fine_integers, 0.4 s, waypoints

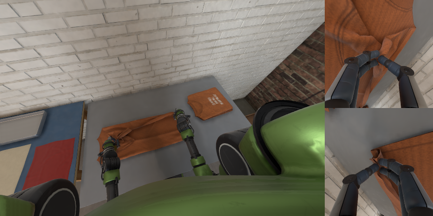R 499 -241 41, 54 0 -84, -81 27 -52, 0, tips 0 -8 143, 12 8 145, -12 7 145. L 391 258 62, 56 1 -83, 78 35 53, 0, tips 0 6 143, 12 -7 145, -12 -7 145. Base. Head -15 58. Camera 97 -18 855, 51 -14 -85, -26 -97 0
49896,-24119,4056,-15968,21078,-4668,0,0,-814,14332,1152,752,14507,-1151,735,14529,39106,25803,6234,14925,21533,4654,0,0,639,14337,1152,-665,14509,-1152,-689,14497,0,0,0,-2602,10133

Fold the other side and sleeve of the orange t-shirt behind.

49989,-24239,4017,-15966,21079,-4673,0,0,-40,14005,1152,126,14258,-1151,175,14329,38934,25762,6116,14923,21533,4658,0,0,-125,14004,1151,6,14218,-1151,-87,14280,13,-2,0,-2596,10133
